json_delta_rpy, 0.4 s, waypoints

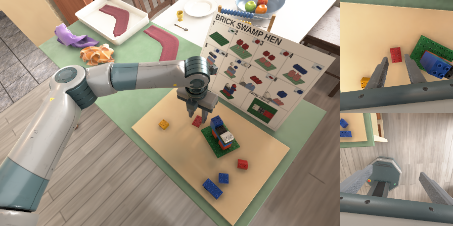R 449 -141 1127, 0 0 -100, 0 -100 0, 128. L 650 394 878, 0 0 -100, 39 -92 0, 45. Camera 444 119 1532, 17 47 -86, 81 -56 -15

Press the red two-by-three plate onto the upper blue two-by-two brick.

{"right": {"position": {"x": -0.1, "y": 0.0, "z": 0.0}}, "left": {"position": {"x": -1.1, "y": 0.9, "z": -33.2}, "rotation": {"roll": 0.0, "pitch": 0.0, "yaw": 0.1}}}
